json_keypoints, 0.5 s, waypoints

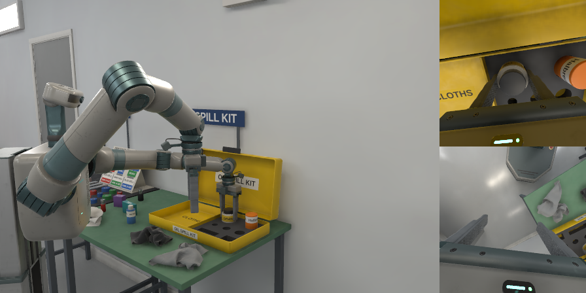R 505 -133 322, 0 0 -100, 0 100 0, 128. L 717 433 58, 0 0 -100, 64 -77 0, 70. Base. Camera 436 -1297 697, 14 98 -16, 99 -14 -1
{"right": {"points": [505.1, -132.7, 442.4, 504.8, -206.9, 322.5, 504.9, -58.9, 322.2]}, "left": {"points": [716.6, 432.7, 178.4, 745.7, 398.0, 58.5, 687.5, 467.1, 58.4]}, "base": [0.0, 0.0, 0.000]}

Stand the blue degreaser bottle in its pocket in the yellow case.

{"right": {"points": [505.6, -133.1, 442.3, 505.3, -207.2, 322.4, 505.4, -59.2, 322.2]}, "left": {"points": [716.7, 431.9, 187.4, 750.6, 391.6, 67.4, 683.0, 472.5, 67.5]}}
